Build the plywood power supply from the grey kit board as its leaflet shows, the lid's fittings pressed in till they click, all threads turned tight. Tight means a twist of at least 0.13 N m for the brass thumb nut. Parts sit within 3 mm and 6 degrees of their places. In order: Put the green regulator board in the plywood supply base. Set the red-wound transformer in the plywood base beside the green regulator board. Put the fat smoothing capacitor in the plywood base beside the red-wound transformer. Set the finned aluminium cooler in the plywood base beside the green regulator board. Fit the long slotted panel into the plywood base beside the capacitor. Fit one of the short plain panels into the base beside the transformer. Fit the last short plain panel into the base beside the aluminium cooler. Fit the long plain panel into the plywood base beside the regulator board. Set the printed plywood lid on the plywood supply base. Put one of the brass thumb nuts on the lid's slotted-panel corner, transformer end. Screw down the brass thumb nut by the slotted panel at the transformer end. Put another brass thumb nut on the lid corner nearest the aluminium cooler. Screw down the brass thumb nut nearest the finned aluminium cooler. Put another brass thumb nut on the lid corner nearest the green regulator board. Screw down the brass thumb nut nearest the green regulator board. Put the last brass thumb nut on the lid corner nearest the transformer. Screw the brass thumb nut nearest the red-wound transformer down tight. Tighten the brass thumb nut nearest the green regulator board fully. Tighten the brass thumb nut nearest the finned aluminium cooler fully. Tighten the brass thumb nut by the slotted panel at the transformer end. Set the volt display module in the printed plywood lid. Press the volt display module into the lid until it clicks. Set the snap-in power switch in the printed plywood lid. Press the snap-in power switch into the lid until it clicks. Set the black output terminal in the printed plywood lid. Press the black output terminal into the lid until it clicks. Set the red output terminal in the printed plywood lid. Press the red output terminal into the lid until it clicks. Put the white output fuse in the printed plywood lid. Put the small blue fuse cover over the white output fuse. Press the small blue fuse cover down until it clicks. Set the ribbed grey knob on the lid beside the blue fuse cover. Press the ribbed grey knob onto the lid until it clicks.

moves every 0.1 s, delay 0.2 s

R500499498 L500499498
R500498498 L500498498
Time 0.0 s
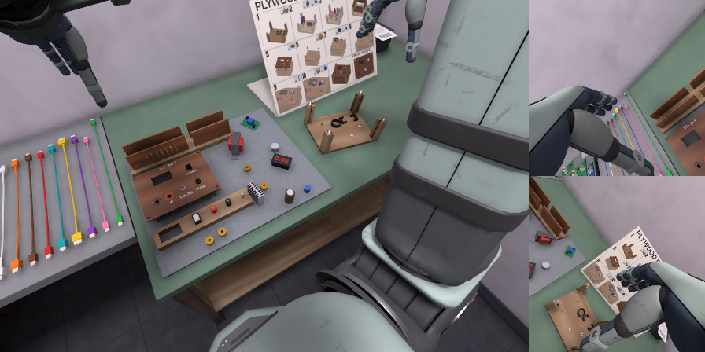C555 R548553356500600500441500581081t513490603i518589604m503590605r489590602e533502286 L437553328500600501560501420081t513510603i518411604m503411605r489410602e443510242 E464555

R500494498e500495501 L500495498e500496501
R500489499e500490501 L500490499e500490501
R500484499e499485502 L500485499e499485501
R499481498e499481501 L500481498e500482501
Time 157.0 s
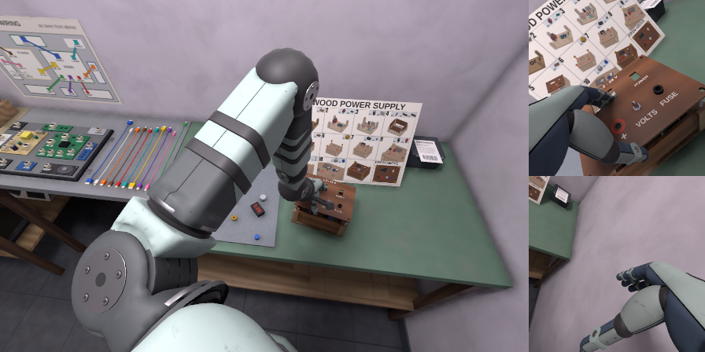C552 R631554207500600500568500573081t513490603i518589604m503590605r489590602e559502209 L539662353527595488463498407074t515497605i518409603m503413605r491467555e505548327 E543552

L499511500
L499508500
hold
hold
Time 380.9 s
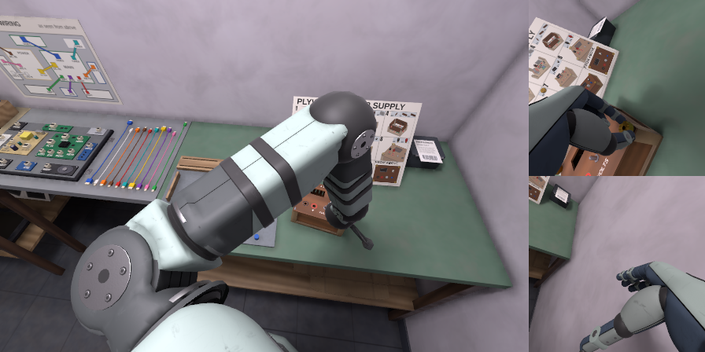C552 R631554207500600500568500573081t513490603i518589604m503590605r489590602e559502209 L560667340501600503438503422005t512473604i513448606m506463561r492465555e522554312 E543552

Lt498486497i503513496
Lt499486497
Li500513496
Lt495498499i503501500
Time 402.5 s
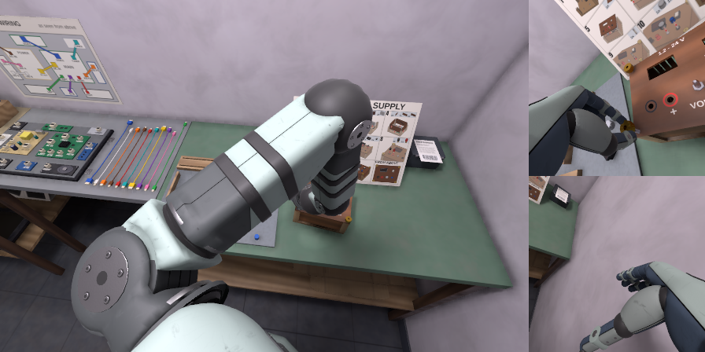C552 R631553207500600500568500573081t513490603i518589604m503590605r489590602e559502209 L524664353500600501526501403006t514475604i514450606m505462553r492464547e520551313 E543552

hold
hold
hold
hold
L498500499500500501500
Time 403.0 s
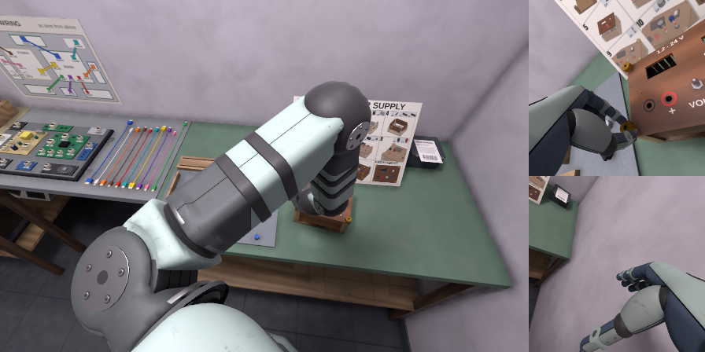C552 R631553207500600500568500573081t513490603i518589604m503590605r489590602e559502209 L524665353501600501526500403006t514475604i514450606m505462553r492464547e520552314 E543552

L498502499
L499504499
L499504500
L499504500
hold
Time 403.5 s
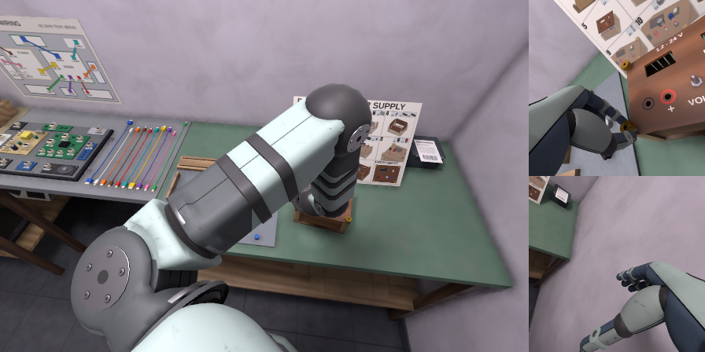C552 R631553207500600500568500573081t513490603i518589604m503590605r489590602e559502209 L524666353499600501526501403006t514475604i514450606m505462553r492464547e521553313 E543552

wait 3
Lt501495498i501505498m500500501r500500501
Lt500504500i500496500m500500502
Lt500505500i500495500r500501502
Li499496500m500500502r500501502
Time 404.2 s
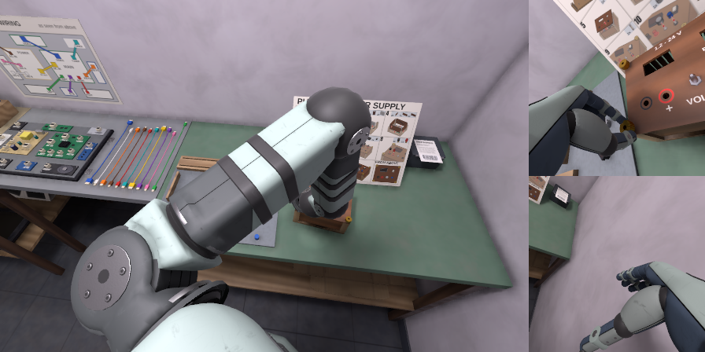C552 R631553207500600500568500573081t513490603i518589604m503590605r489590602e559502209 L524667353500600501526501403006t514475604i514450606m505462553r492464547e521554314 E543552

L499500500t501502500m500500502r500501502
Lr500500502
Lt501499500i499501500m500500502
Lt500495499i500506499
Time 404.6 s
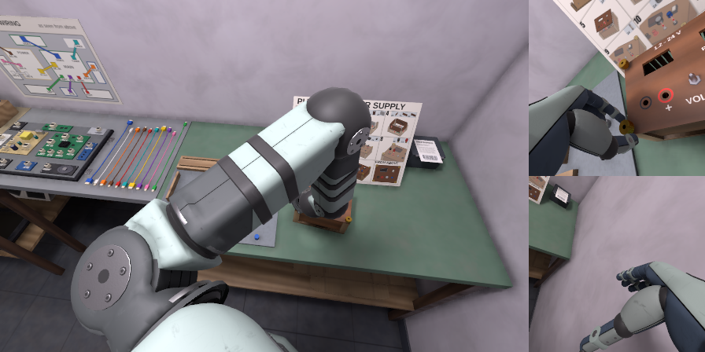C552 R631553207500600500568500573081t513490603i518589604m503590605r489590602e559502209 L524667353500600501526501403012t514479604i513445606m506462556r492465550e521554314 E543552

Lt500489498i501512498r500500501
Lt500486497i502515497m500500501
Lt498488498i502513497
hold
Lt498488497i503512496
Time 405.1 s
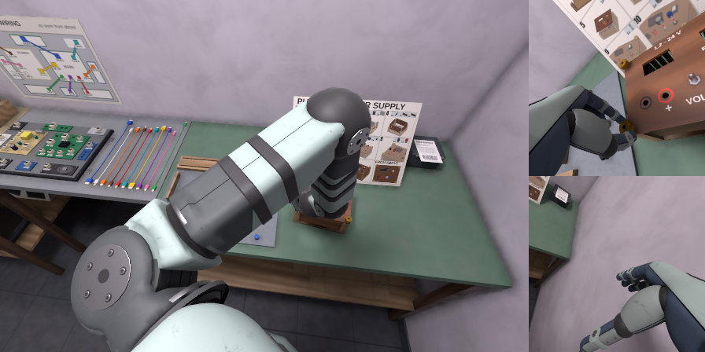C552 R631553207500600500568500573081t513490603i518589604m503590605r489590602e559502209 L524667353499600501526501403006t514475604i513450606m506463557r492465551e521554314 E543552

Lt498487497
Li504513495
Lt498486497m500500501r500500501
Li502514496
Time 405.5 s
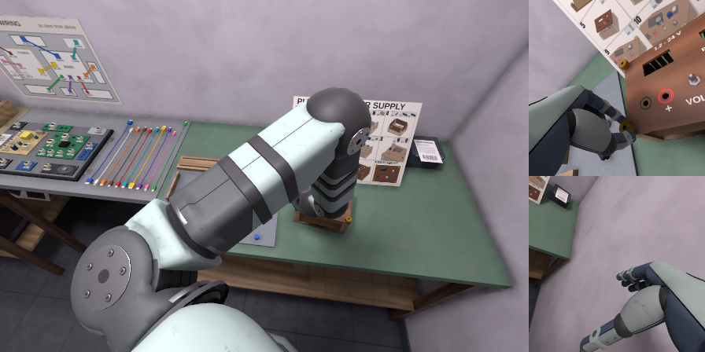C552 R631553207500600500568500573081t513490603i518589604m503590605r489590602e559502209 L524667353500600501526501403005t512474604i515450606m506463558r492465551e521554314 E543552

Lt500486497
Lt502486497
Lt497498500i503502499
Lt495501500i504499499
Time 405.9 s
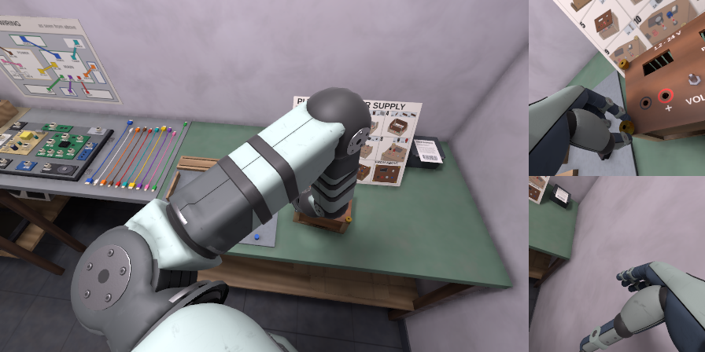C552 R631553207500600500568500573081t513490603i518589604m503590605r489590602e559502209 L524667353500600501526501403002t507472605i521452606m506463559r492465552e521554314 E543552

Li504498499
Lt499504500i500496500
Lt506506500i495494500
Lt511506500i490494500
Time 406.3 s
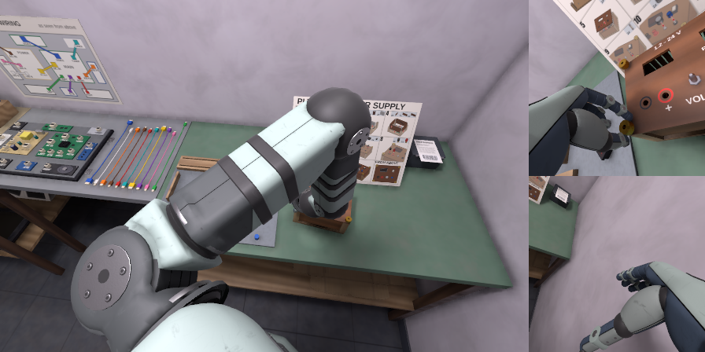C552 R631553207500600500568500573081t513490603i518589604m503590605r489590602e559502209 L524667353499600501526501403002t502472605i525452606m506463559r492465552e521554314 E543552

Lt512505500i489496500
Lt508499499i493502500
Lt504492498i498509498
Lt501486497i501514497
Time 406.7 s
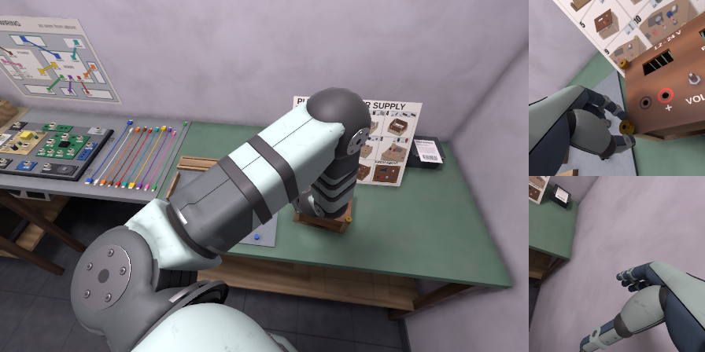C552 R631553207500600500568500573081t513490603i518589604m503590605r489590602e559502209 L524667353499600501526501403011t511478605i516445606m506463559r492465552e521554314 E543552

Lt498487497i502514496
hold
Lt498488497
Lt498488497i503513496
Lt498487497
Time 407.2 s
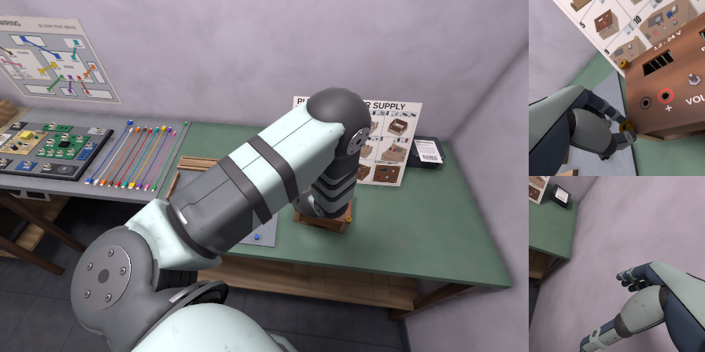C552 R631553207500600500568500573081t513490603i518589604m503590605r489590602e559502209 L524667353500600501526501403005t513474604i514450606m506463559r492465552e521554314 E543552

Lt498486497i503513496
Li502513496
Lt500486497i501514496
Lt501486497
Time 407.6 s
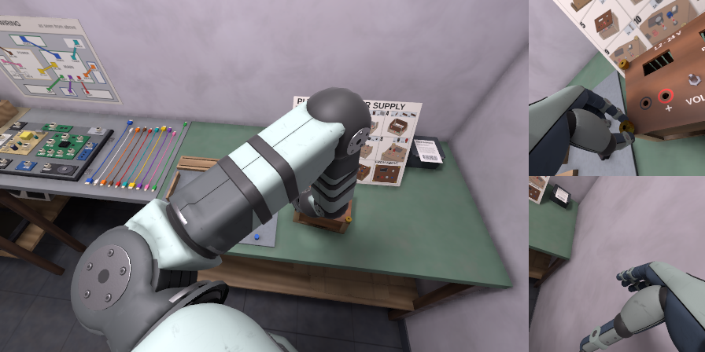C552 R631553207500600500568500573081t513490603i518589604m503590605r489590602e559502209 L524667353500600501526501403005t510474605i517450606m506463559r492465552e521554314 E543552

Lt496497500i502503500
Lt496500499i504500499
Lt495501499i504499499
Lt498503500i502497499
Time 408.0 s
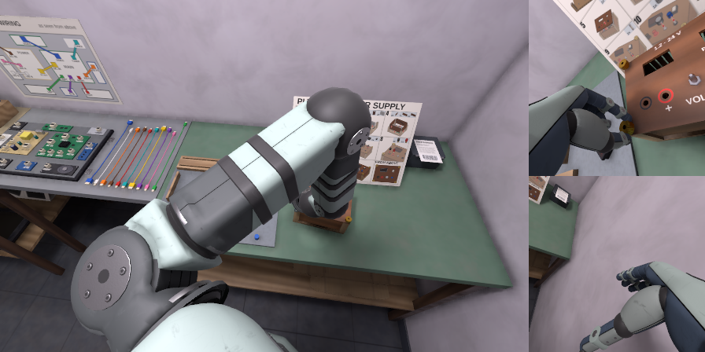C552 R631553207500600500568500573081t513490603i518589604m503590605r489590602e559502209 L524667353500600501526501403002t505472605i522453607m506463559r492465552e521554314 E543552

Lt503506500i496494500
Lt509506500i491494500
Lt512505500i488495500
Lt510501500i492499500
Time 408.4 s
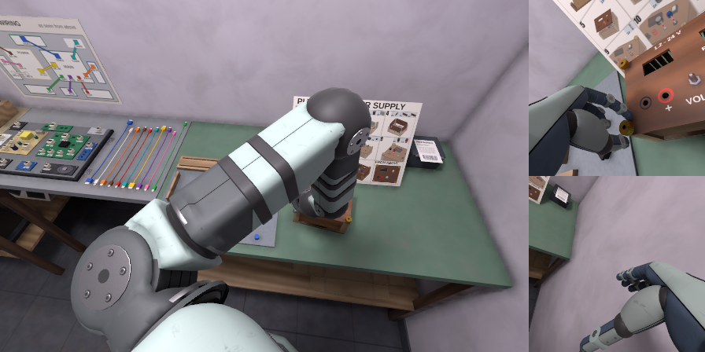C552 R631553207500600500568500573081t513490603i518589604m503590605r489590602e559502209 L524667353499600501526501403005t502474604i524450606m506463559r492465552e521554314 E543552

Lt505495499i496506499
Lt502488498i500512498
Lt501486497i502515497
Lt498488497
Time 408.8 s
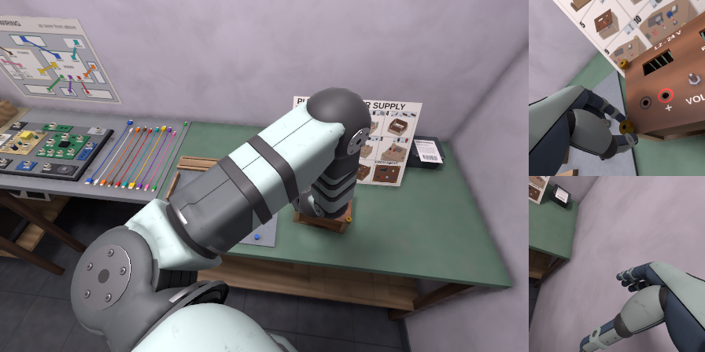C552 R631553207500600500568500573081t513490603i518589604m503590605r489590602e559502209 L524667353500600501526501403010t514477604i513447606m506463559r492465552e521554314 E543552

Li502512496
Lt498488497i503513495
Lt498487497
hold
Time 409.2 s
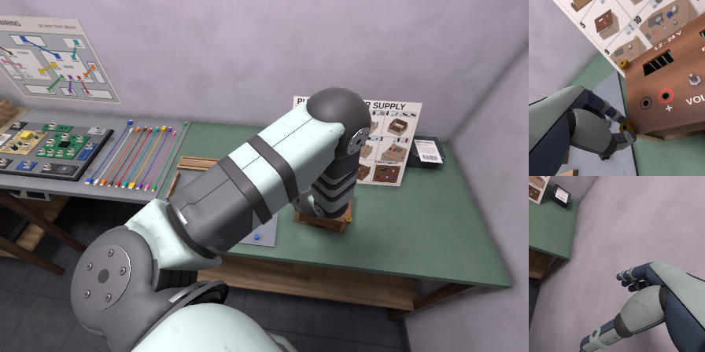C552 R631553207500600500568500573081t513490603i518589604m503590605r489590602e559502209 L524667353500600501526501403005t513474604i514450606m506463559r492465552e521554314 E543552

Lt499486497i502513496
Lt500485497
Li500514496
hold
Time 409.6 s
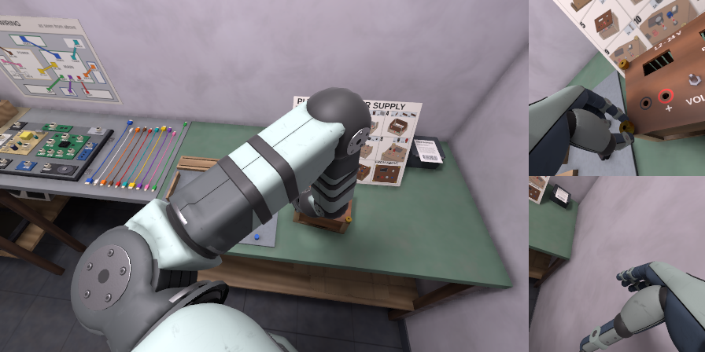C552 R631553207500600500568500573081t513490603i518589604m503590605r489590602e559502209 L524667353500600501526501403004t509474605i518451606m506463559r492465552e521554314 E543552

Lt497499499i503501499
Lt495501500i505499499
Lt496502500i504498499
Lt500504500i499496500
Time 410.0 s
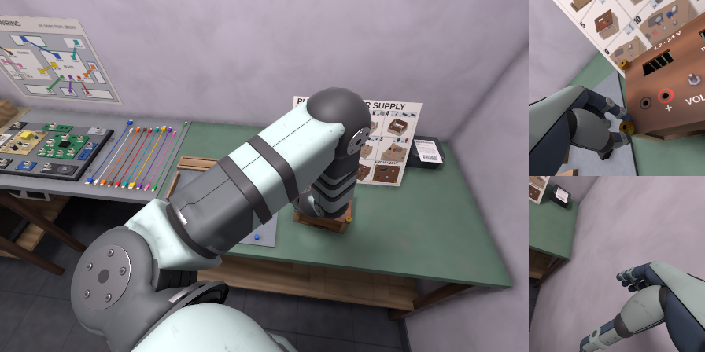C552 R631553207500600500568500573081t513490603i518589604m503590605r489590602e559502209 L524667353500600501526501403001t505472605i522453606m506463559r492465552e521554314 E543552

Lt507506500i493494500
Lt512506500i489494500
Lt511503500i489497500
Lt507498499i494503499
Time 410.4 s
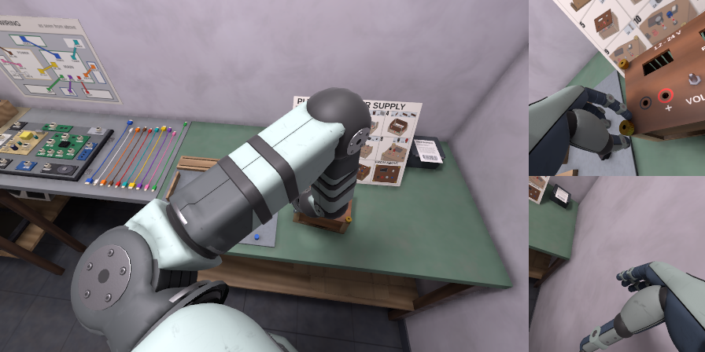C552 R631553207500600500568500573081t513490603i518589604m503590605r489590602e559502209 L524667353500600501526501403007t504475605i523449606m506463559r492465552e521554314 E543552

Lt503491498i499510498
Lt501486497i501514497
Lt498488497i502513497
hold
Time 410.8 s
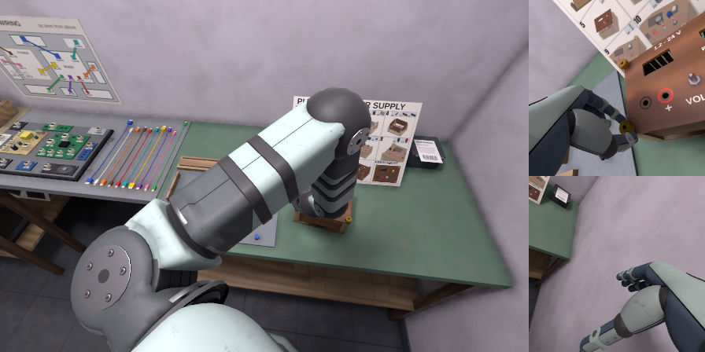C552 R631553207500600500568500573081t513490603i518589604m503590605r489590602e559502209 L524667353499600501526501403008t514476604i513449605m506463559r492465552e521554314 E543552

Lt498488497i503512496
Li503513496
Lt498487497
Lt498486497i502513496
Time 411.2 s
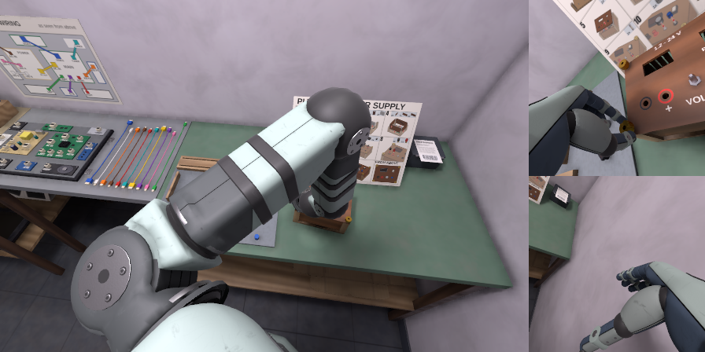C552 R631553207500600500568500573081t513490603i518589604m503590605r489590602e559502209 L524667353500600501526501403006t513474604i514450606m506463559r492465552e521554314 E543552

Li502514495
Lt500485497
hold
Lt497498500i501502500
